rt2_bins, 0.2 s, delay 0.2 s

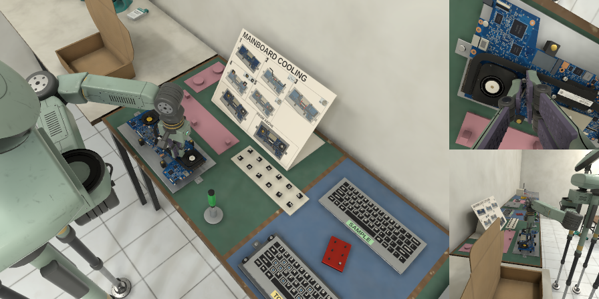R 532 88 54, 0 0 -100, -43 90 0, 5. Base. Camera 223 -519 974, 38 45 -81, 77 -64 0

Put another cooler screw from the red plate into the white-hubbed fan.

0 128 128 128 128 128 128 212 128 128 128
